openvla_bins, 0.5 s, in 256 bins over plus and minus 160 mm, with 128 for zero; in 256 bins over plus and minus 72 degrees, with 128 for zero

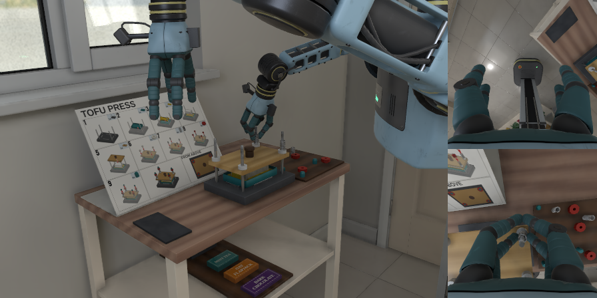R 90 -52 1302, -21 79 57, 78 -22 59, 0, tips 19 -6 130, 19 7 131, -19 14 131, -19 -14 132. L -84 -79 715, 4 95 31, 10 -31 95, 112, tips 19 66 131, 19 -66 131, -19 -66 131, -19 66 131. Base. Camera 489, -3 -95 -31

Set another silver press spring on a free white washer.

128 128 128 128 128 128 58 128 115 129 128 141 130 128 139 129 128 117 130 128 128 128 128 128 128 255 128 128 128 128 128 128 128 128 128 128 128 128 128 128 128
